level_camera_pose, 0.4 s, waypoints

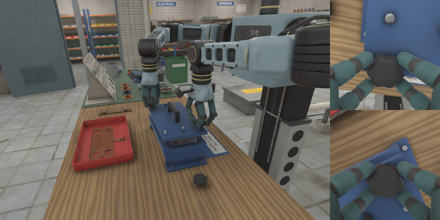R -64 300 748, 0 100 0, 19 0 98, 25, tips 19 -20 132, 19 21 131, -19 21 132, -19 -20 131. L 107 300 570, 1 100 1, -40 0 92, 26, tips 19 21 131, 19 -21 131, -19 -21 131, -19 21 132. Base. Camera 1291, -1 41 91, 100 3 0
R484575437500600500519500598025t500500500i500500500m500500500r500500500 L527575393501600501460500592026t500500500i500500500m500500500r500500500 B500500500

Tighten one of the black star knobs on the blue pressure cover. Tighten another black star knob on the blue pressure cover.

R484575437500600500557500582004t499524487i500464479m500463478r500536479 L527575392501600500501500600005t500483493i500525488m500524489r500473487
